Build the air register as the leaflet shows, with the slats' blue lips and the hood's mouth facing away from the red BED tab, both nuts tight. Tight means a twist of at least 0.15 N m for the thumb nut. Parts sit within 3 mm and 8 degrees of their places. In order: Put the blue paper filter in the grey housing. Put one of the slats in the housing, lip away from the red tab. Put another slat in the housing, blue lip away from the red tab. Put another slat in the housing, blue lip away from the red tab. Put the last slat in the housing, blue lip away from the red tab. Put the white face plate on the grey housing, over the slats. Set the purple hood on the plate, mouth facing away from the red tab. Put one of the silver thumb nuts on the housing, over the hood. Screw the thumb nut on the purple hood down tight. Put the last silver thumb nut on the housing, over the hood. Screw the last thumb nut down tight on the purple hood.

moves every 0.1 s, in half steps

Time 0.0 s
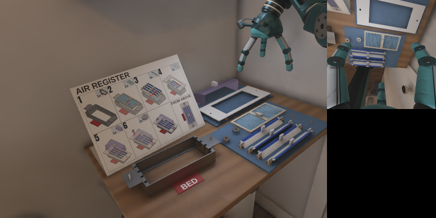C529 R579566439503600505598496520148t500416653i573542653m427542653e593526377

hold
R496506502504498500500t500506500i495497500m505497500
R489518507513492501500t500512500i490494500m510494500
R480534511528482500500t500511500i490494500m510494500
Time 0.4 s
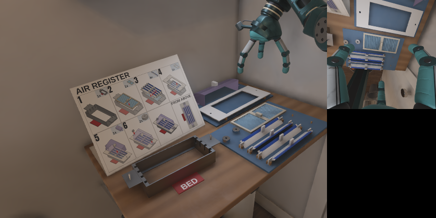C529 R577568441502599512597495524134t500425653i565538653m435538653e592528376

R468550516541472496500t500509500i491495500m509495500
R457558514552460491500t500506500i491495500m509495500
R451558508556448484500t500505500i491495500m509495500
R449552500556440475500t500505500i491495500m509495500
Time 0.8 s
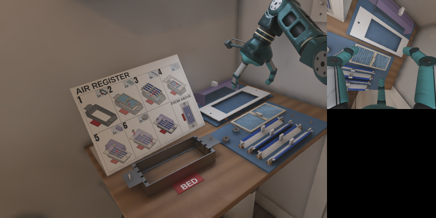C529 R569579444501590544586477545115t500432653i556532653m444532653e588541364

R447544495553436469500t500507500i491495500m509495500
R447536487549436464500t500508500i490495500m509495500
R449530484544434461500t500508500i490494500m510494500
R451524481541432457500t500508500i490494500m510494500
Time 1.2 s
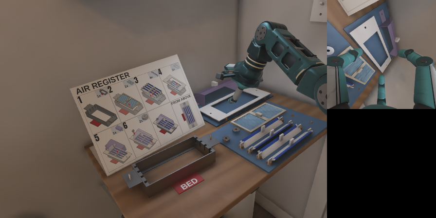C529 R556587443490566575540434563090t500442653i544525653m456525653e583551349

R451518476540432456500t500508500i490494500m510494500
R453516473536432454500t500508500i490494500m510494500
R454512471536430451500t500508500i489494500m511494500
R455510469532430449500t500511500i489494500m511494500
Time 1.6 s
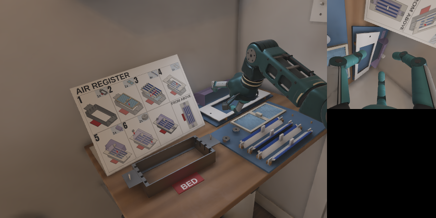C529 R545590437470551580482414548064t500452653i532518653m468518653e581556338

R456508468530432448500t500512500i489493500m511493500
R461506468529438450500t500513500i489493500m511493500
R465504473526444452500t500513499i494497499m506497499
R474502478518456462500t500513499i495497499m506497499
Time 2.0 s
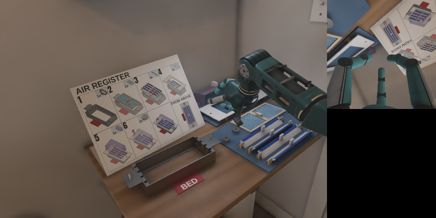C529 R537591430453550573437423512037t500468653i521512653m479512653e580559331

R481500484512470475500t500513500
R489502491508482486500t500506498i489494496m511494496
Rt500501500i499499500m501499500
R500500500t500502500i499499500m501499500
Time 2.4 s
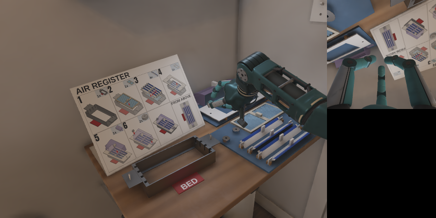C529 R535591428449551570429429500023t500476652i515509651m485509651e580559329

Rt500512496i490494495m510494495
Rt500501500i502501501m497501501
R500494500t500499501
R500480500e499482502
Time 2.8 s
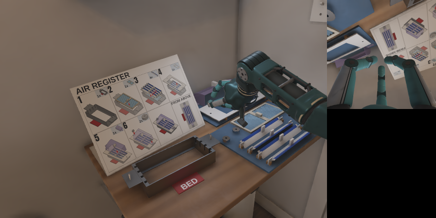C529 R535590428450551570430429501022t500479652i516509652m484509652e580559330

R500464500e499464502
R500452500e499456502
R500450500e499458502
R500454500e499458502
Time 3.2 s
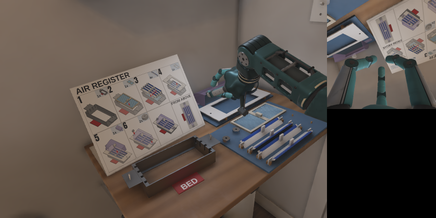C529 R535581428450551570430429501025t500479652i518510652m482510652e580551330

R500464500e500458500
R500476500e501462498
hold
hold
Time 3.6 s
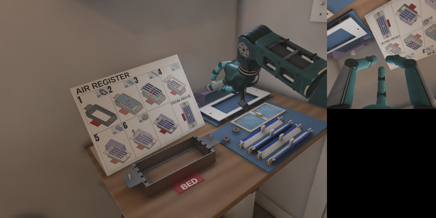C529 R535576428450551570430429501025t500479652i518510652m482511652e580544330

hold
hold
hold
B501500498
B506500488
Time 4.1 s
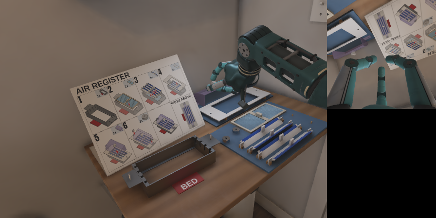C529 R535576428450551570430429501025t500479652i518510652m482511652e580544330

B515500472
B524499455
R498504508 B530498442
B534498435
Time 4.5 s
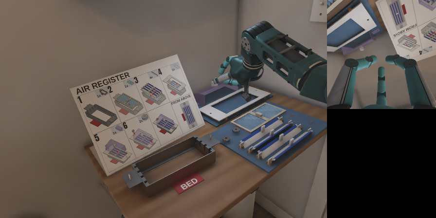C529 R544575439457551575430429508025t500479652i518510652m482511652e578544339

B535498436
B533498439
R503498497 B527499447
B520499462
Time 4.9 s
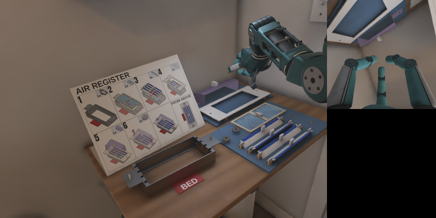C529 R564576462473551582433429522025t500479652i518510652m482511652e577544354

B512499478
R499498496 B504500489
R497498495 B499500483
R501496496 B499500467
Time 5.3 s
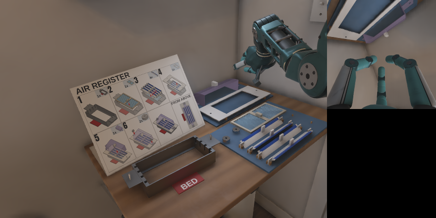C529 R571576466478551583435429526025t500479652i518510652m482511652e578544357

B500500455
B500500457
B500500472
hold
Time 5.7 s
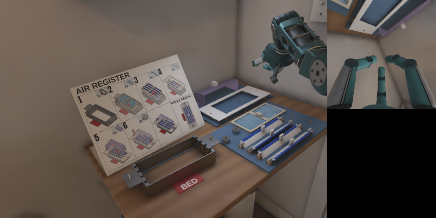C529 R590576466488551585438429534025t500479652i518510652m482511652e583544358

R496500498
hold
hold
R500500500
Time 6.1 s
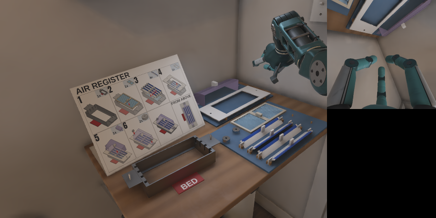C529 R589576466488551585438429533025t500479652i518510652m482511652e583544358

hold
hold
R496508494494494494500
R493516486487484485500
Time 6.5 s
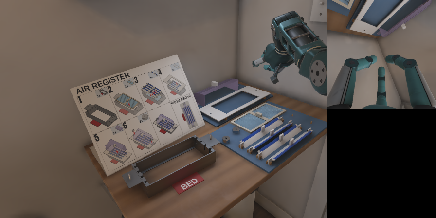C529 R589577466487553584436431534025t500479652i518510652m482511652e583544358

R489526475475472475500
R486538465464462466500
R482548457456454460500
R478554449450448460500
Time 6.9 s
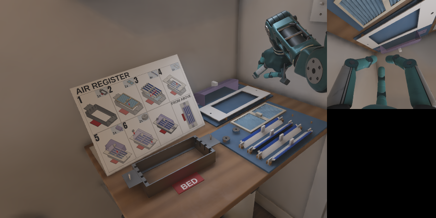C529 R586584459482571568417452529025t500479652i518510652m482511652e582543361

R479558447446446461500
R478562447444446463500
R480564455451452470500
R486564465463464480500
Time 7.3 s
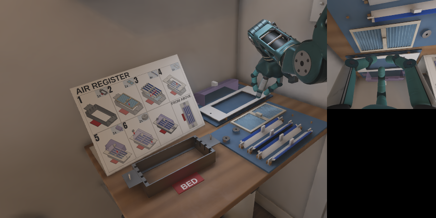C529 R582597447487595527401485504025t500479652i518510652m482511652e578540367

R491554482478480489500
R496540496
R498522500
hold
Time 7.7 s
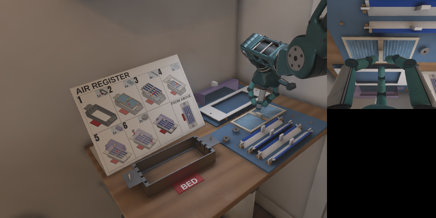C529 R580608443492599512401492493025t500479652i518510652m482511652e577539370

hold
hold
hold
R502514504
R502528506
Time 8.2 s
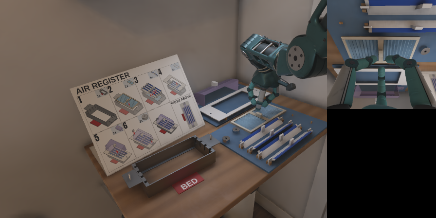C529 R580610443491599513401492493025t500479652i518510652m482511652e577539371

R502532506
R500532504
R498528504
R498522502
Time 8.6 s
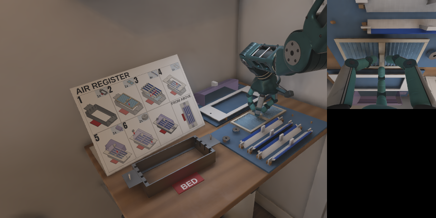C529 R580616445491599513401492493025t500479652i518510652m482511652e576537374

R500512500
R500504500
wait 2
Rt500502500i498499500m502499500
Rt500504500i496498500m504498500
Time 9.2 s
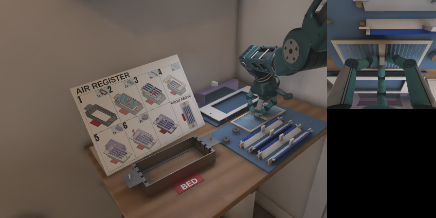C529 R580618445491599513401492493024t500480652i517510652m482510652e576536375

Rt500504500
Rt500504500i496498500m504498500
Rt500504500i496498500m504498500
Rt500504500i496498500m504498500
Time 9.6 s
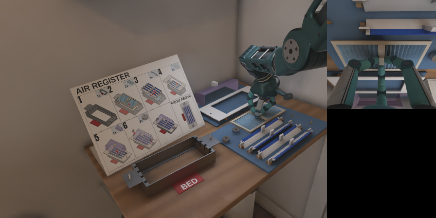C529 R580618445491599513401492493014t500485652i513508653m487508652e576536375

Rt500500501i499500500m504498500
Rt500501499i498499499m501499499
Rt500507496i491495495m508495495
Rt500513493i484491490m514492491
Rt500511495i486492492m512493493
hold
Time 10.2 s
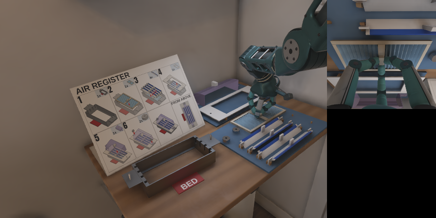C529 R580618445491599513401492493010t500486652i512507652m489506651e576536375

hold
hold
R500486500
R498468500502502500500
R490452502502520504500
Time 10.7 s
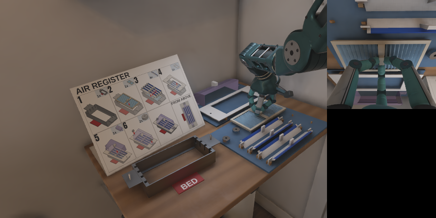C529 R580615445491599514401492494010t500486652i512507652m489506651e576537373

R478444503504542510500
R463450510505564514500i486491492
R455466512507578516500t500512494i484490490m513492492
R451478512507584514500t500514493i482489489m515491491
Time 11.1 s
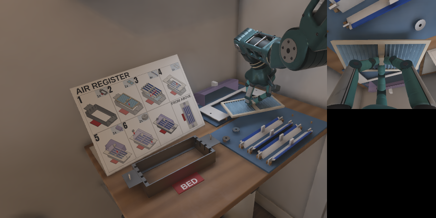C529 R573604447490597523408482536010t500486652i512507652m489506651e574535376

R449486510505584514500i482488488m516491490
R448490506505584514500i482488488
R448494500505584512500i482488488
R448496494506582510500
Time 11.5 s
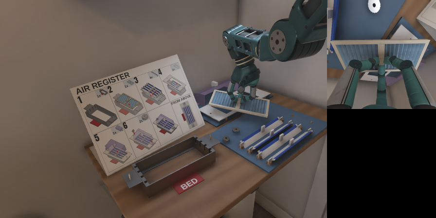C529 R561602448498595531450472582009t500487652i512507652m490506651e570531381

R451496488503582512500
R451496480499582512500
R451492474497582512500i482488488
R450488466494580510500i482488488
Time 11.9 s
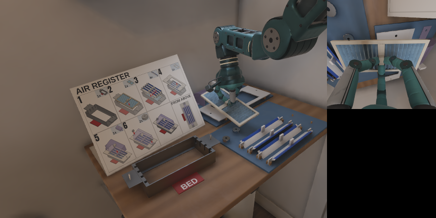C529 R551601444510595530508470595009t500487652i512507652m490506651e566531381

R448484457490580510500i482488488m515492491
R444480449486578507500i482488488
R443480441486574507500i482488488
R437480431486568505500i482488488
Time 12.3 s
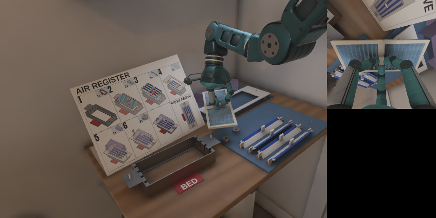C529 R539597433517598513561479576009t500487652i512507652m490506651e564533378

R430482423486564503500i482487488
R424484418488560501500i482487488
R420486414490554502500i482487488
R416490412492550504500i482487488
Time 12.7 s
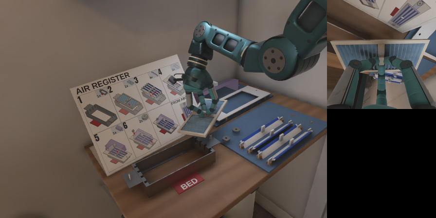C529 R522594415517598496589486544009t500487652i512507652m490506651e561537368

R414494410494546504500i482487487
R414500408496544504500t501514492i482487487
R418508410498542504500i482487487
R430524421498536506500i482487487
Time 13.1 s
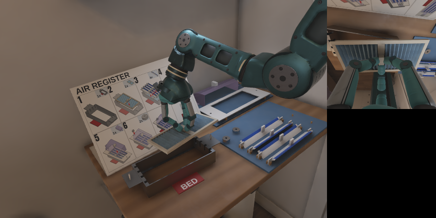C529 R503594395512599488599489513009t500487652i512507652m490506651e559541356

R445536437498526506500t501514493i482487488
R470540465500516504500t501514493i482487488
R490536490t501514493i482487488
R500522500i482487487
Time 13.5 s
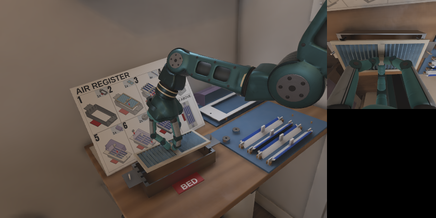C529 R495601386508599487600492499009t500487652i512507652m490506651e559542351

R502508502i482486487
Ri482486487
Rt501514493i483486488
Rt501514492i483486487
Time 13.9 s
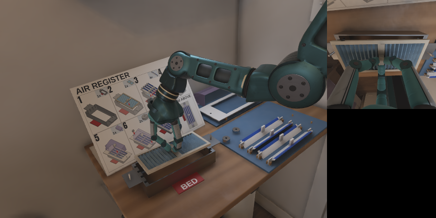C529 R495603386508599487600492499009t500487652i512507652m490506651e559543351

Rt501514492i483486487
Rt501514493i483486488m514492492
Rt501514493i483486488
Rt501514493i483486488
Rt501514492i483486487
Rt501514492i483486487
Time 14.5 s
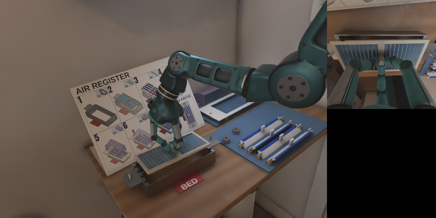C529 R495603386508599487600492499009t500487651i512507652m490506651e559543351

R500502498506500498500t501514492i483486487
R500506496512500497500t501514493i483486488
R498510496510500498500t501514493i483485488
R498514498t501514493i483485487
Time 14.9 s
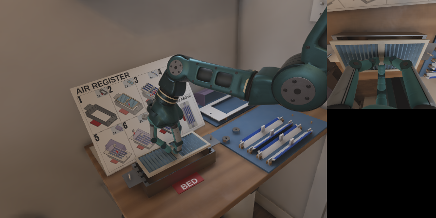C529 R495604385509599493600491499009t500487652i512507652m490506651e560543349

R500518500t501514493i483485487
R500518500t501514493i483485487
R500516502t501514493i483485487
R500514502t501514492i483485487
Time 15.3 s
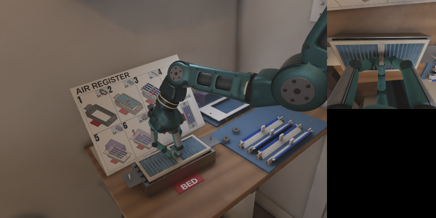C529 R495608386509599493600491499009t500487652i512507652m490506651e560543349

R500514500t501514492i483485487
R500516500t501514492i483485487
R500520500t501514493i482485487
R500522500t501514493i482485487
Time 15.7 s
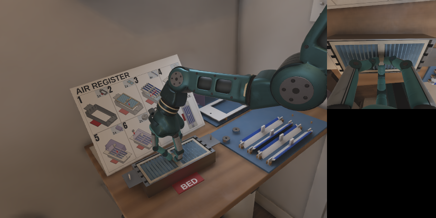C529 R495612386509599493600491499009t500487651i512507652m490506651e559543350

R500524500t501514493i482485487
R500528500t501514492i482485486m513493492
R500528500t501515492i482485486
R500524498t501515492i482485486
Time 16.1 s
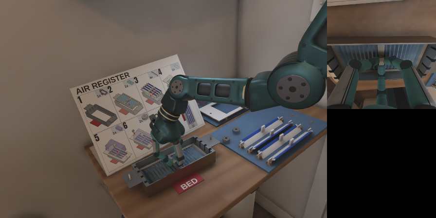C529 R495617386509599493600491499009t500487651i512507652m490506651e558542351

R500514498t501514493i482485487
Rt501514492i482485486
Rt501515492i482485486
Rt501515492i482484486
Rt501515493i482484487m513493493
Rt501515492i482484486
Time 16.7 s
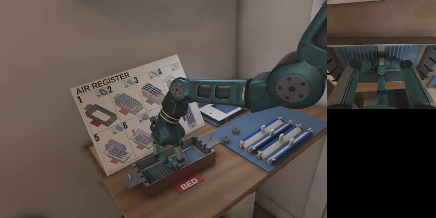C529 R495619385509599493600491499009t500487651i512507652m490506651e558542351

Rt501515492i482484486
Rt501515492i482484486
Rt501511494i486488490m510494494
R500502500t500504498i495496497m503498498
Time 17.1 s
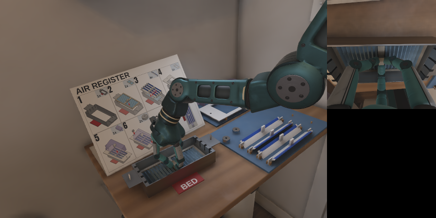C529 R495619385509599493600491499009t500487652i512507652m490506651e558542351

R500504500t500499500i501500500m499500500
Rt500499500i501501500m499501500
Rt500498500i501501500m499501500
Rt500498500i502501500m498501500
Rt500497500
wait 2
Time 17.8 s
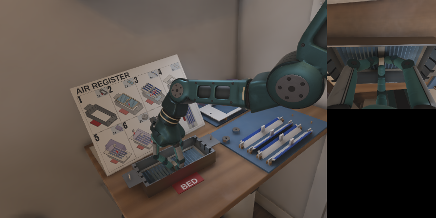C529 R495620385509599493600491499017t500483651i515509653m487508652e558542351

Rt500498500
R500492502
R498478502
R498460504502498500500t500495501i505503500m494503500
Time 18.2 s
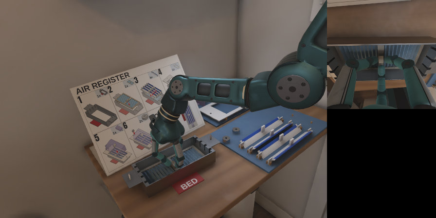C529 R495616386509599493600491499018t500481652i515509653m486508652e558542351

R500444506506492498500
R507434514516476497500m494503501
R517432525532452492500
R527442531543434486500
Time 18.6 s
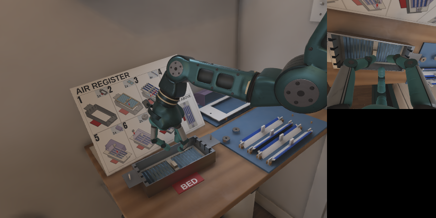C529 R497602391512598514596485522029t500477652i520512653m480511653e560544348

R534462534543426482500
R538478536541422480500
R540488538539422478500
R540494538535422476500
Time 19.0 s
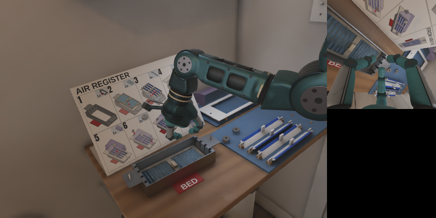C529 R506597399507587549566459563030t500477652i520512653m480511653e566545344

R542500536531422471500
R544504534527424469500
R546508534524424467500
R547508532520424467500
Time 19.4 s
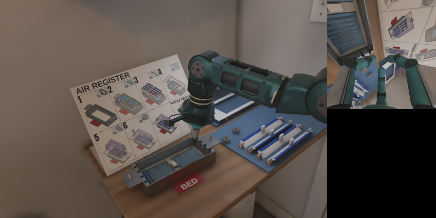C529 R514598406494577564519438576030t500477652i520512653m480511653e572547341

R549508530514424467500
R551510526508424466500
R551510522504426466500
R551508520502428466500
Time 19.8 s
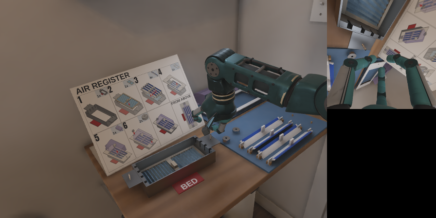C529 R526600413475576559455436563030t500477652i520512653m480511653e576547339

R555508519496428466500
R557506515490430465500
R558504511488430465500
R560504507484430467500
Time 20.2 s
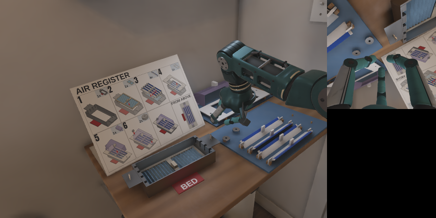C529 R539601415469587538415457531030t500477652i520512653m480511653e576547342

R562502503477430469500
R562498499473432471500
R564496495469432471500
R566496493465430472500
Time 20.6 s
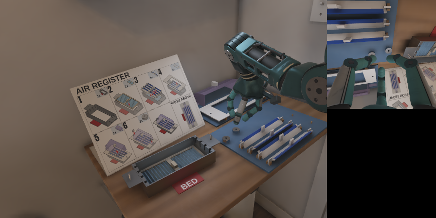C529 R553601414479598503403479489030t500477652i520512653m480511653e575546348

R567496489463430474500
R567496485459430476500
R567494483455428476500
R567496479453430478500
